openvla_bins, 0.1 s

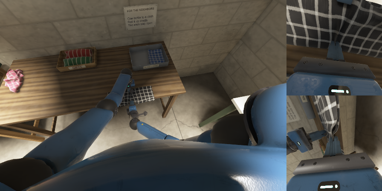R -92 58 910, -18 -57 80, 8 80 59, 3. L -115 -42 960, 0 48 88, -98 17 -9, 2. Base. Camera 836, 0 -48 -88

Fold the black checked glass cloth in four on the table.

129 126 125 128 128 128 2 129 127 126 128 128 128 0 128 128 128
